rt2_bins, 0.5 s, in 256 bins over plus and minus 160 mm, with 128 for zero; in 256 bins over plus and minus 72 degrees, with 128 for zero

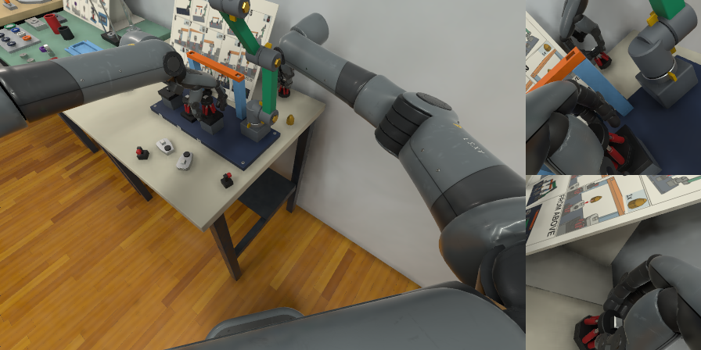R 811 -226 62, 6 -11 -99, 97 25 3, 25, tips 17 26 123, 25 67 124, 6 68 125, -13 41 58. L 680 24 84, -1 -2 -100, -54 84 -1, 54, tips 17 -11 123, 27 -82 125, 6 -82 125, -13 -40 67. Base. Head -11 54. Camera 122 -14 523, 57 -12 -81, -20 -98 0

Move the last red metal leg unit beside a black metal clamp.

0 104 123 139 128 128 128 228 129 135 123 128 123 126 128 124 125 128 129 127 128 128 128 128 128 128 112 128 128 128 128 128 128 128 128 128 128 128 128 128 128 128 128 128
